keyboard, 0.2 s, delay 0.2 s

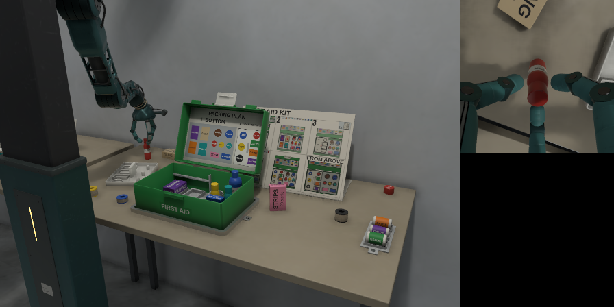R -384 501 1655, 0 100 0, -49 0 -87, 36, tips 0 -27 152, 23 13 152, -22 13 152. Base. Camera 1391, -1 33 94, 100 3 0

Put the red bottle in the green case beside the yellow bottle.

> x13 thumb 0 3 0 index -2 -1 0 middle 2 -1 0
